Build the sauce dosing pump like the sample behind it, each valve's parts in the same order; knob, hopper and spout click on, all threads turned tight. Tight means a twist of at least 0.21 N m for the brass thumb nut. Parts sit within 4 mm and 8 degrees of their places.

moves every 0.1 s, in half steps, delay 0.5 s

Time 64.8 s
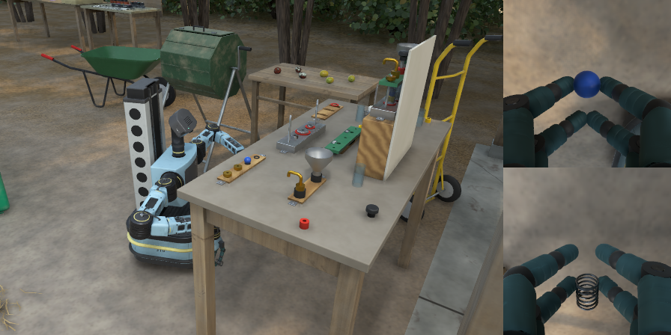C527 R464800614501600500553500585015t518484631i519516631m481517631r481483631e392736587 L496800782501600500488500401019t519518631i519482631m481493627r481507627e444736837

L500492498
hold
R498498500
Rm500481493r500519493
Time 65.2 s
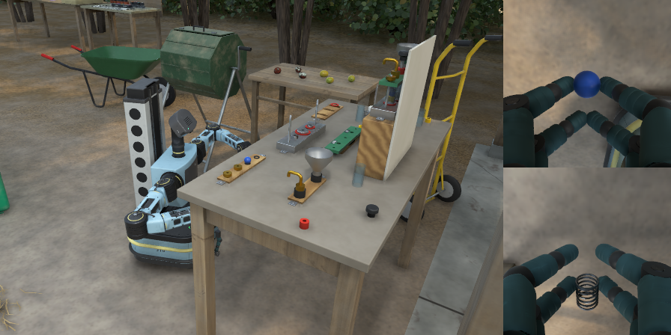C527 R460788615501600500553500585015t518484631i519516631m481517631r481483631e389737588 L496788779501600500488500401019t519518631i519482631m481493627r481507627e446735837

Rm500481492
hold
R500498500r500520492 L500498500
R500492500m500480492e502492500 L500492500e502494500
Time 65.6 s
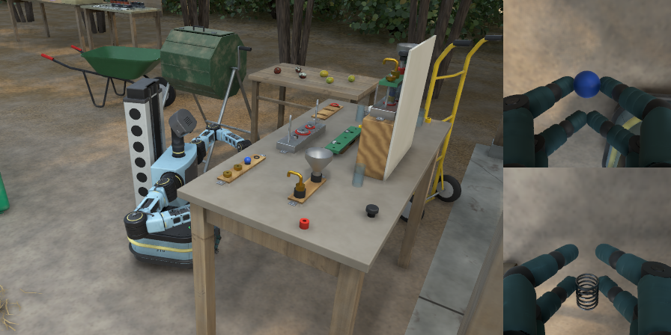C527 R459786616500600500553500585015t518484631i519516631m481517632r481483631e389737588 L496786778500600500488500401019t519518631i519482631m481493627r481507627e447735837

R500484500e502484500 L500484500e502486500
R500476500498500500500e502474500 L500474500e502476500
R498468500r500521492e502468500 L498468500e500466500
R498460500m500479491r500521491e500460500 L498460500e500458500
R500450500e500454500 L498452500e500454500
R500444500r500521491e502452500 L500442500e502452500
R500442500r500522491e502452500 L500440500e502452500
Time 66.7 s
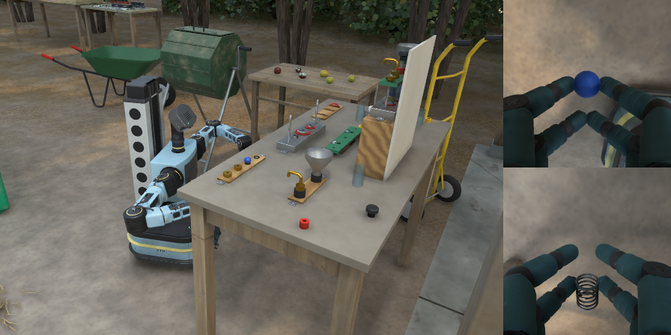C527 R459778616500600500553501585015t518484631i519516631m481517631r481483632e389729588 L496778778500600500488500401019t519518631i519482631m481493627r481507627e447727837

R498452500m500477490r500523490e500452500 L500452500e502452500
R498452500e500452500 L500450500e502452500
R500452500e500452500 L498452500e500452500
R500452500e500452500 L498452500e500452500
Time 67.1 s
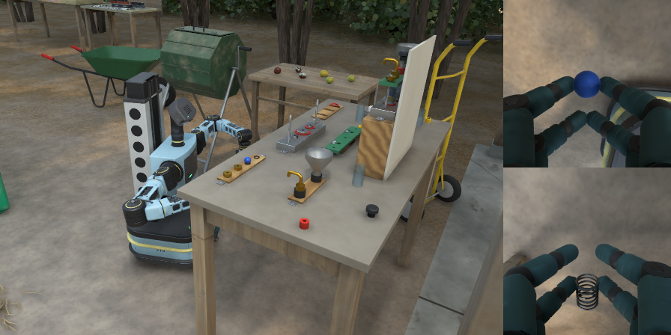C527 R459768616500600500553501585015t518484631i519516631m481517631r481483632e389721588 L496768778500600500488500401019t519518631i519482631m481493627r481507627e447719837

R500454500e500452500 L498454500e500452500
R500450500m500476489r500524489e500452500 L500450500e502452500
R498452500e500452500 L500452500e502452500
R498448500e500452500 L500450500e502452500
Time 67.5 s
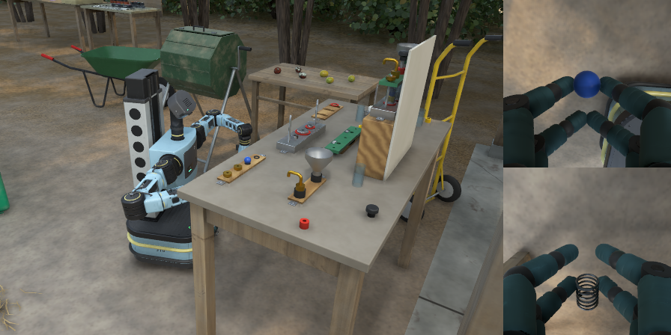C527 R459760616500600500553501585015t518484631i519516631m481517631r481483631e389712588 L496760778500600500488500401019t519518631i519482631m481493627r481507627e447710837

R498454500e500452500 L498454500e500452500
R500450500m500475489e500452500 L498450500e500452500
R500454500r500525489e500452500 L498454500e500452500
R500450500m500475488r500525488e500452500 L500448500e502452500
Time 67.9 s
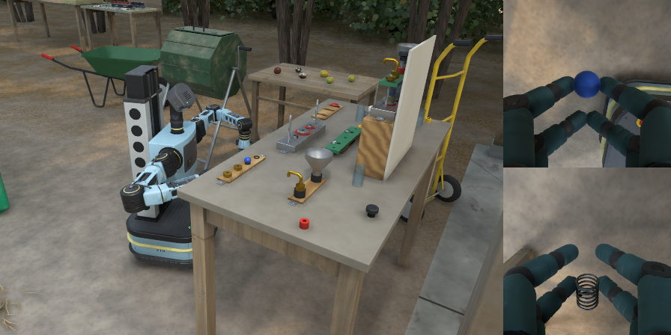C527 R459752616500600500553501585015t518484631i519516631m481517631r481483631e389704588 L496751778500600500488500401019t519518631i519482631m481493627r481507627e447702837

R498454500e500452500 L500454500e500452500
R498450500e500452500 L500450500e500452500
R498450500m500474488e500452500 L498452500e500452500
R500450500r500526488e500452500 L498450500e500452500
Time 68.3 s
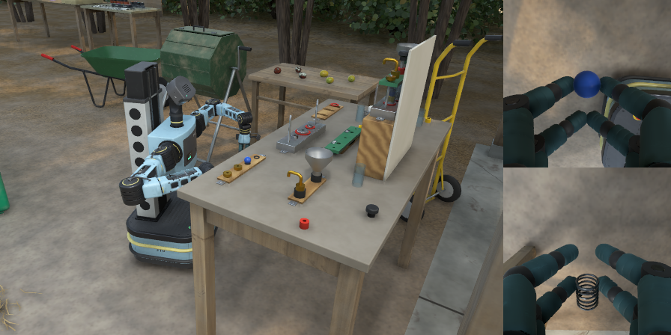C527 R459743616500600500553501585015t518484631i519516631m481517631r481483631e389695588 L496743778500600500488500401019t519518631i519482631m481493627r481507627e447693837

R500452500e500452500 L498452500e500452500
R500452500e500452500 L498450500e500452500
R498452502m500474487r500526487e500452500 L500452500e500452500
R498450502e500452500 L500452500e502452500
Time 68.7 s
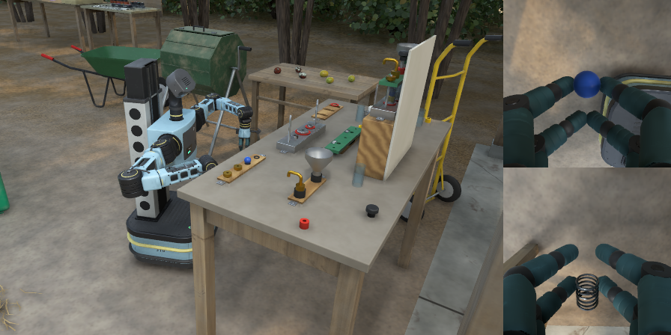C527 R459735616500600500553501585015t518484631i519516631m481517631r481483631e389687588 L496734778500600500488500401019t519518631i519482631m481493627r481507627e447685837

R498450500m500473487e500452500 L500452500e502452500
R500452500r500527487e500452500 L498450500e500452500
R500454500e500452500 L498452500e500452500
R500452500e500452500 L498452500e500452500
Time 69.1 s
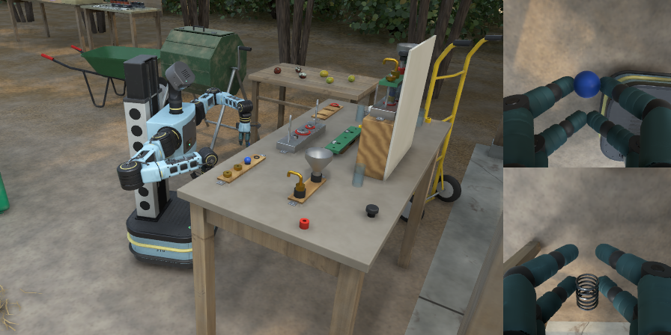C527 R459726616500600500553501585015t518484631i519516631m481517631r481483631e389678588 L496726778500600500488500401019t519518631i519482631m481493627r481507627e447676837

R498452500e498452500 L498452500e500452500
R498450500m500472487e498452500 L498452500e500452500
R498452500m500472486r500527486e498452500 L498452500e500452500
R500450500r500528486e500452500 L500452502e502452500
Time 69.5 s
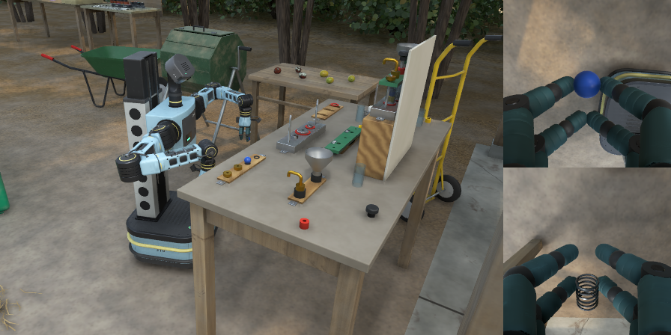C527 R459717616500600500553501585015t518484631i519516631m481517631r481483631e389670588 L496717778500600500488500401019t519518631i519482631m481493627r481507627e447668837

R500456500e500452500 L500454502e500452500
R498462500e498452500 L500460500e500452500
R498470500e498460500 L498470500e500460500
R498478500m500471486e498472500 L498480500e500472500
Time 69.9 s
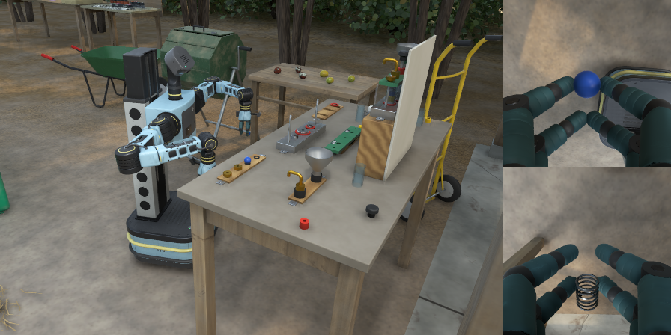C527 R459709616500600500553501585015t518484631i519516631m481517631r481483631e389661588 L496709778500600500488500401019t519518631i519482631m481493627r481507627e447659837

L498488500
Rr500529485
Rm500471485
hold
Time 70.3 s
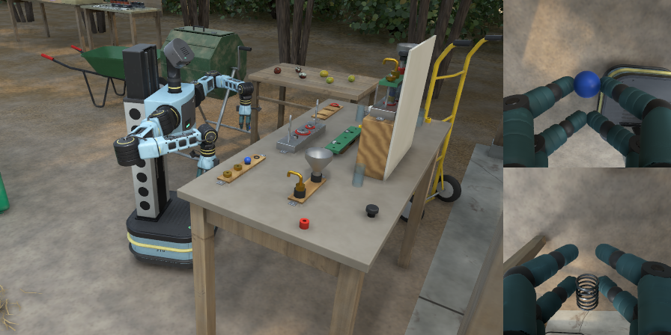C527 R460701616500600500553501585015t518484631i519516631m481517631r481483631e389653588 L496701778500600500488500401019t519518631i519482631m481493627r481507627e447651837

hold
R498496500
R498492500m500470485 L500492500
R498486500r500530485e500486500 L500486500e502486500
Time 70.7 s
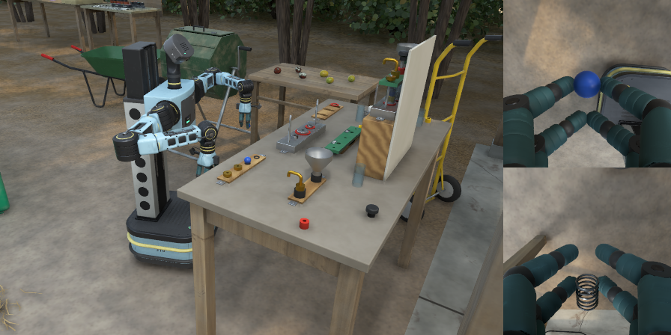C527 R459699616500600500553501585015t518484631i519516631m481517631r481483631e389649588 L496699778500600500488500401019t519518631i519482631m481493627r481507627e447647837

R498478500e500476500 L498476500e502476500
R498468500r500530484e500466500 L498468500e500466500
R498460500m500470484e500460500 L498460500e500460500
R500452500e500454500 L498452500e502454500
R500444500m500469484e500450500 L500444500e502450500
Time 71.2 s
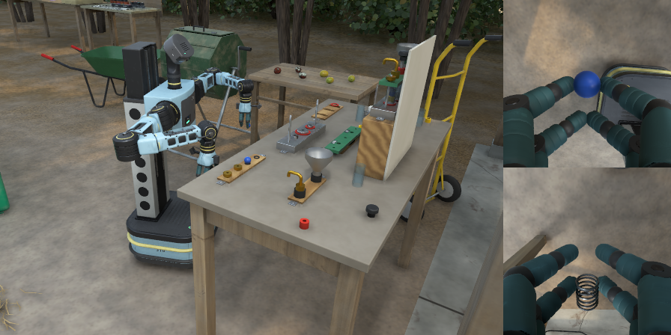C527 R459698616500600500553501585015t518484631i519516631m481517631r481483631e389649588 L496698778500600500488500401019t519518631i519482631m481493627r481507627e447647837

R498436500e502448500 L498438500e502448500
R498438500r500531484e500448500 L498438500e502448500
R498444500e500448500 L498444500e502448500
R498450500e500450500 L498450500e502450500
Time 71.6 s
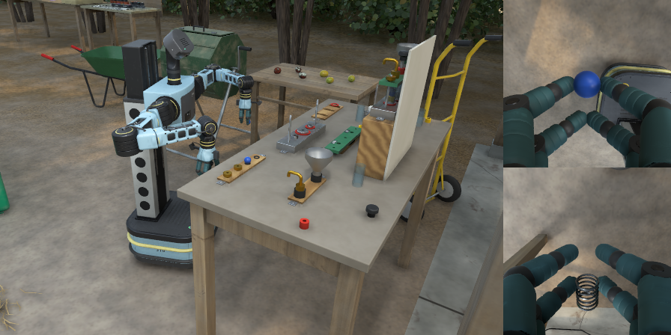C527 R459692616500600500553501585015t518484631i519516631m481517631r481483631e389644588 L496692778500600500488500401019t519518631i519482631m481493627r481507627e447642837

R500450500r500531483e500450500 L500450500e502450500
R500450500m500469483e500450500 L498450500e500450500
R500448500e500450500 L498448500e500448500
R498446502m500468483e500448500 L498446500e500448500
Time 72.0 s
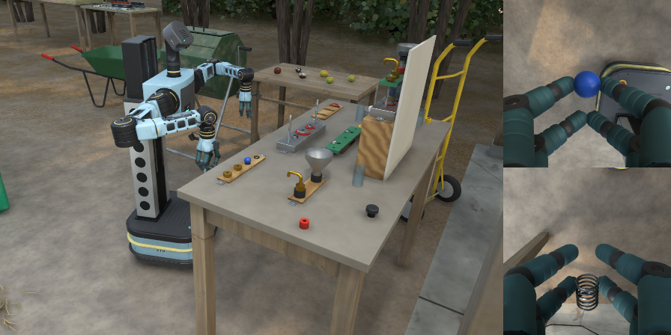C527 R459682616500600500553501585015t518484631i519516631m481516631r481483631e389635588 L496682778500600500488500401019t519518631i519482631m481493627r481507627e447633837

R498448502r500532483e500448500 L498448502e500448500
R498446500e500448500 L498446502e502448500
R498448500e500448500 L498448500e502448500
R498446500e500448500 L498446500e502448500
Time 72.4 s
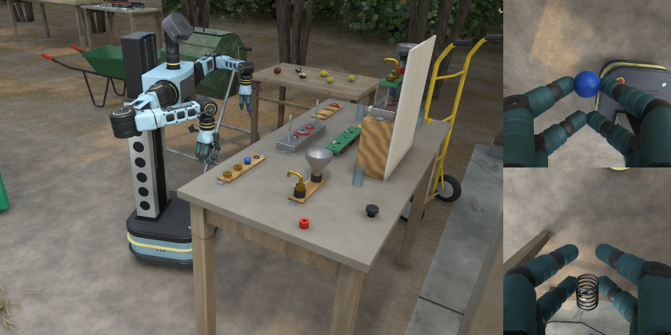C527 R460673616500600500553501585015t518484631i519516631m481516631r481483631e389626588 L496673778500600500488500401019t519518631i519482631m481493627r481507627e447624837

R498448500r500532482e500448500 L498448500e502448500
R498450500m500468482e500448500 L498450500e502448500
R498448500e500448500 L498448500e502448500
R498448500m500467482r500533482e500448500 L498448500e502448500
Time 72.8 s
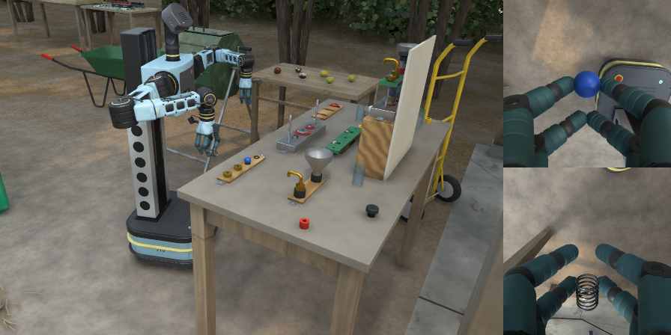C527 R460664616500600500553501585015t518484631i519516631m481516631r481484631e389617588 L496664778500600500488500401019t519518631i519482631m481493627r481507627e447615837

R498446500e500448500 L498446500e502448500
R498448500e500448500 L498448500e502448500
R498446500e500448500 L498446500e502448500
R498448500e500448500 L500448500e502448500
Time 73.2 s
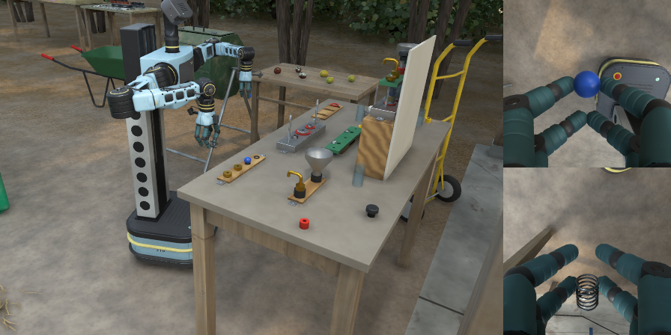C527 R459655616500600500553501585015t518484631i519516631m481516631r481484631e389608588 L496655778500600500488500401019t519518631i519482631m481493627r481507627e447606837

R498448500e500448500 L500448500t500492498i500515495e502448500
R498448500e500448500 L498448500e502448500
R498448500m500467481r500533481e500448500 L498448500e500448500
R498448500e500448500 L498448500e500448500
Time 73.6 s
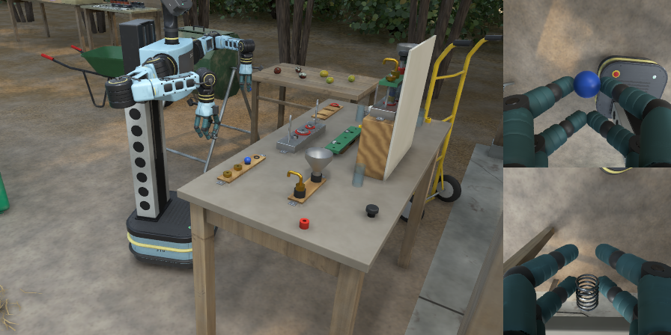C527 R459645616500600500553501585015t518484631i519516631m481516631r481484631e389599588 L496645778500600500488500401019t519518631i519482631m481493627r481507627e447597837

R498448500e500448500 L498448500e500448500
R500446500e500448500 L498446500e500448500
R500448500e500448500 L498448500e500448500
R498448500e500448500 L498448500e500448500
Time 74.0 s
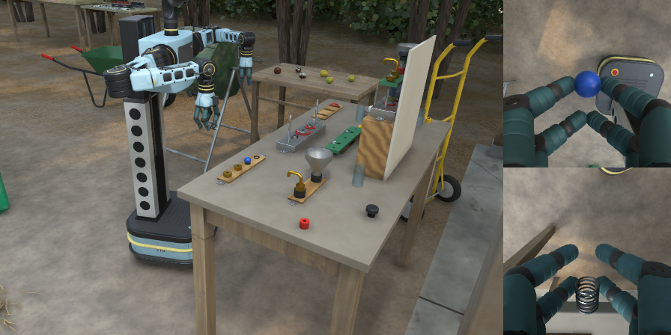C527 R459636616500600500553501585015t518484631i519516631m481515631r481485631e389590588 L496636778500600500488500401019t519518631i519482631m481493627r481507627e447587837

R498446500m500468482e500448500 L498448500e500448500
R498448500r500532482e500448500 L498448500e500448500
R498450500e500448500 L498450500e500448500
R498456500e498448500 L498456500e500448500
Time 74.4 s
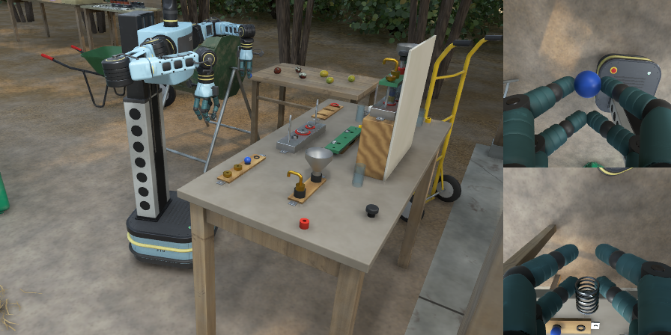C527 R460627616500600500553500585015t518484631i519516631m481515631r481485631e389581588 L496627778500600500488500401019t519518631i519482631m481493627r481507627e447578837

R498464500e498452500 L498462500e500454500
R498472500e498464500 L498472500e500464500
R498480500e500478500 L498480500e500478500
hold
